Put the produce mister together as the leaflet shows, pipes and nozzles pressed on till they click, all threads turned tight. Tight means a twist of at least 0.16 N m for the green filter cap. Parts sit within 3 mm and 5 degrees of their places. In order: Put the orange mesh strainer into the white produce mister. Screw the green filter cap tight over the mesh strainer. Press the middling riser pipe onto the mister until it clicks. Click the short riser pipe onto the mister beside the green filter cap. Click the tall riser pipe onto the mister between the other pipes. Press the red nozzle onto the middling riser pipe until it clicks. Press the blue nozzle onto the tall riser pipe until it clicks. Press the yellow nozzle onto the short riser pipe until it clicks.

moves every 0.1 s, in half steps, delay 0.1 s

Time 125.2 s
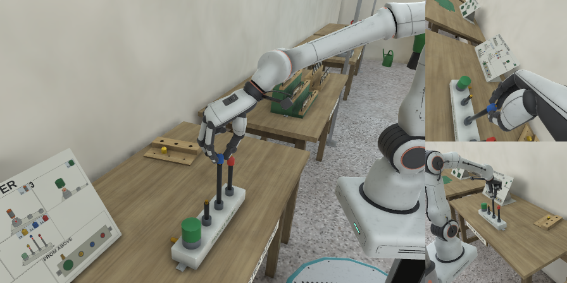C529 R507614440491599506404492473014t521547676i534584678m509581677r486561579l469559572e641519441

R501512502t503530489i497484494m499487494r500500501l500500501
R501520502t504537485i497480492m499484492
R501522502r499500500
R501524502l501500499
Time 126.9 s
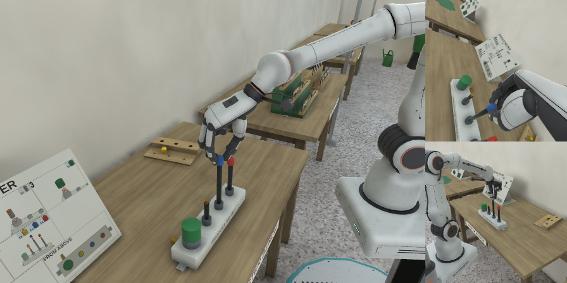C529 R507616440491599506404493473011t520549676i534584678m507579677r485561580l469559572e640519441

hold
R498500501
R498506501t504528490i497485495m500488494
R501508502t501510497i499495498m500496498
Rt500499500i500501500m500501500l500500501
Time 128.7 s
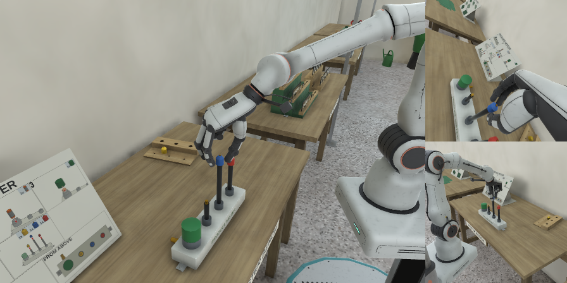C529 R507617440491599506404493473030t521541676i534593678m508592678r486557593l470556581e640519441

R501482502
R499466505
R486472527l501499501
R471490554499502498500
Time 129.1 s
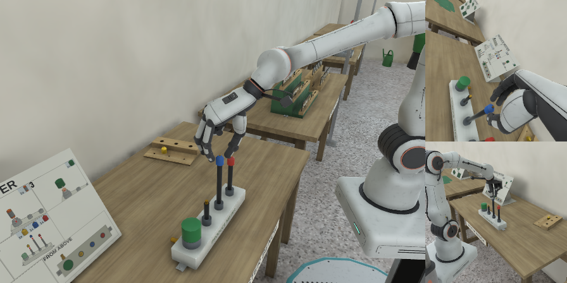C529 R506612441490599506404492473030t521541676i534593678m508592678r486557594l469556584e641519441

R457512576497508499500
R450522589496512500500
R447528596496516500500
R447530596496518500500
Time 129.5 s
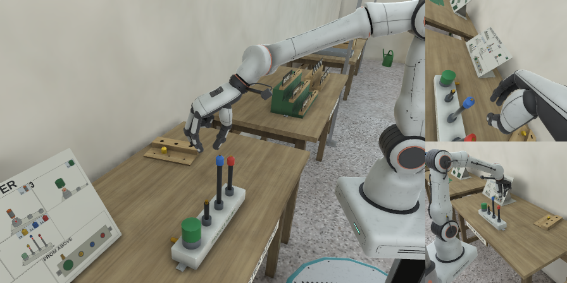C529 R497615457492600504402493480030t521541676i534593678m508592678r486557594l470555585e630520443

R448532593497518502500
R448532593497518502500
R448532593497520502500
R449532595497520502500
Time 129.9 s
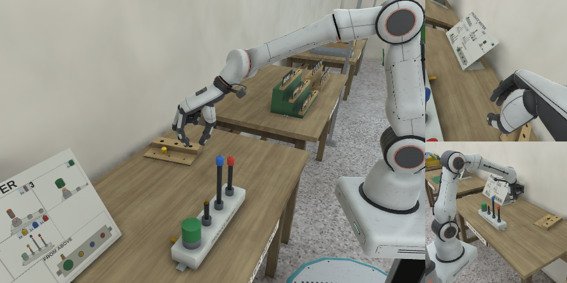C529 R485622478493600500400493493030t521541676i534593678m508592678r486557594l470555585e615523450

R450532592498516504500
R450534592499514503500
R449536590499512503500
R449536590499508503500
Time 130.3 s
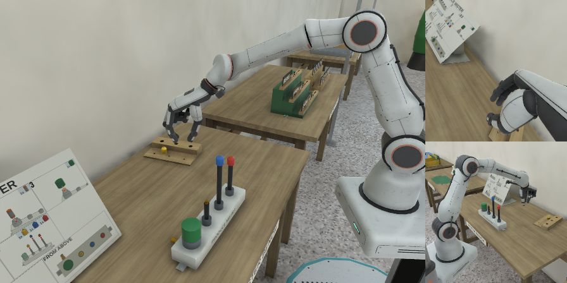C529 R474630498493600498400494505030t521541676i534593678m508592678r486557594l470555585e600531459

R449538590502504503500
R449540590
R449542588502502503500
R449544588
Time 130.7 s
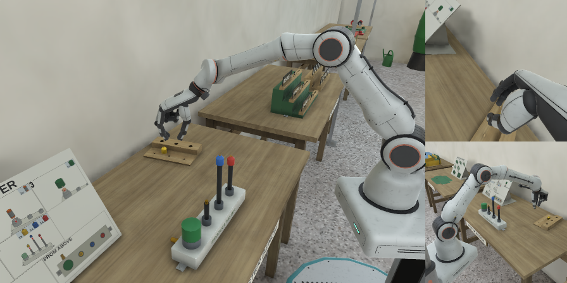C529 R464637515493600498400494507030t521541676i534593678m508592678r486557594l470555585e587543471

R452546584
R457548576
R462550562
R471548545
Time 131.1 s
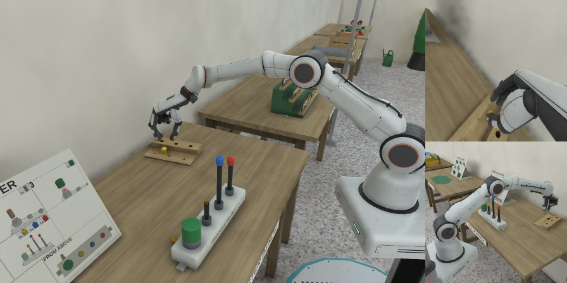C529 R454648533493600498400494508030t521541676i534593678m508592678r486557594l470555585e576563482

R484540523
R493530508
R498514501
hold
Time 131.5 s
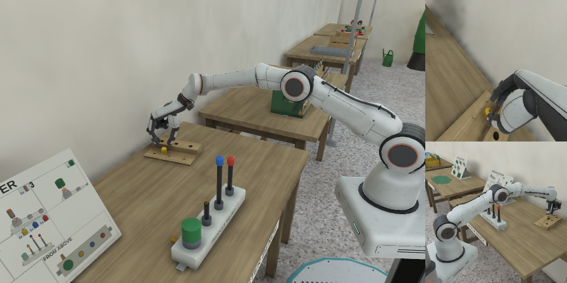C529 R450658540493600498401493508030t521541676i533593678m508592678r486557594l470555585e572576487

hold
hold
R501498497
R500498496
hold
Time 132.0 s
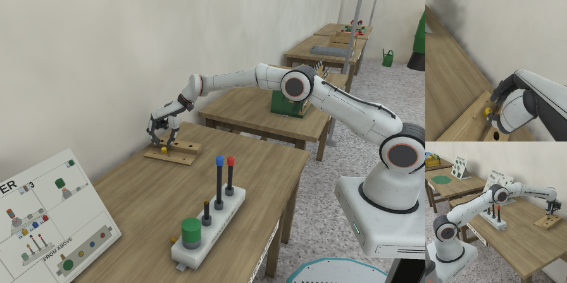C529 R450658540492600498401492508030t521541676i533593678m508592678r486557594l470555585e572576487

hold
R502496496
hold
hold
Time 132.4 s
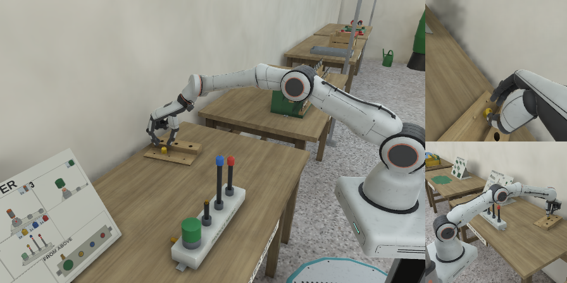C529 R449658540492600498401492508030t521541676i533593678m508592678r486557594l470555585e572575487

R506504499500504500500
R508510498500506500500
R506520499500504500500
R502528499500502500500
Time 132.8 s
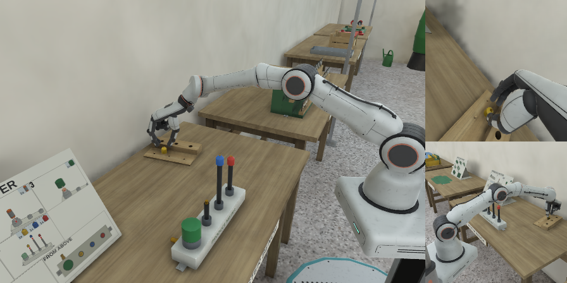C529 R450659540492600499401492510030t521541676i533593678m508592678r486557594l470555585e572574486

R502528499
R501520497t500502500i500497500m501497500
R502510499t500504500i500494500m501495500
R502504499m500495500
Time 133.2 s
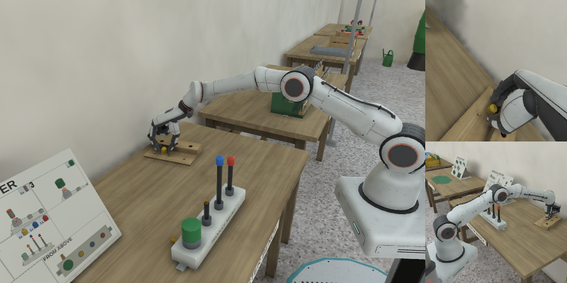C529 R450665540492600498401492511029t521541676i533592678m509592678r486557594l470555585e571576487

R502500499t500504501i500494500m500494500
Ri500494500m500494500
Rt500504500i500494500m500494500
Rt500500499i500494499m500500499
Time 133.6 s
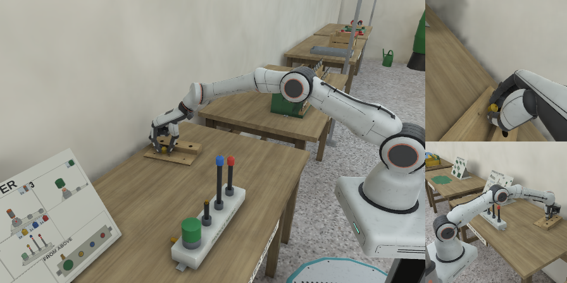C529 R450666540492600498401492511019t522545677i534585678m509585678r486557594l470555585e571577487

Rt500507498i500498499m500497498
Rt501513496i499497498m499495497r500500496l500501497
Rt501515496i499497498l501501496
Rt501513497i499495498r500500496
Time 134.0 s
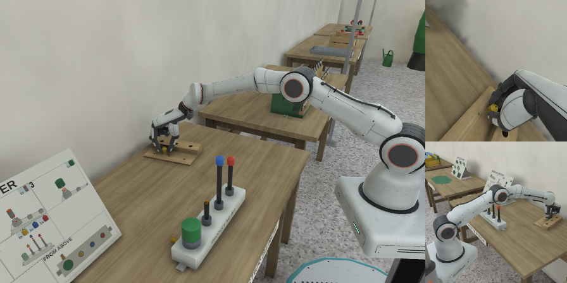C529 R450666540492600498401492511016t521546677i534582678m509584678r486557593l470555584e571577487

Rt501511497m500494498r500500496l501501496
Rr500500496
R502496499r500501496l501501497
Rr500501496l500501497
